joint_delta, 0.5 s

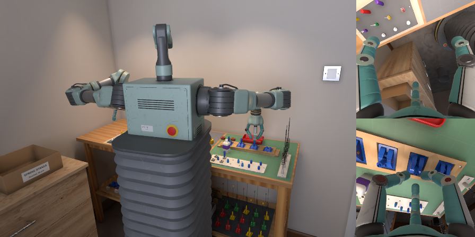R joints 81 39 -95 70 -121 92 -63, 591 -305 884, 1 0 -100, -38 -93 0, 25, tips 0 -21 145, 17 10 146, -18 10 146. L joints 65 79 -53 116 -136 130 -102, 374 439 1038, 0 0 -100, 0 -100 0, 142, tips 0 82 147, 71 -41 147, -71 -41 147. Torso joints 409. Base. Camera -825 -401 1446, 88 37 -30, 37 -93 -5

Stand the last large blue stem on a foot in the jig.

R512575499820437543729505t500499501i502501501m498502501 L500499500499499500499500 B500500500
